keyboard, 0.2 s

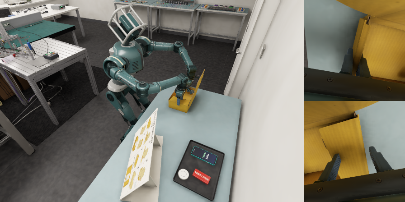R 210 844 966, 0 100 1, -45 1 -89, 65. L 311 886 1158, 0 100 0, -45 0 -89, 9. Base. Camera 926, -1 66 75, 100 1 0

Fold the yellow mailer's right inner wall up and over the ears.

R> f13 s1 x12 L> x9
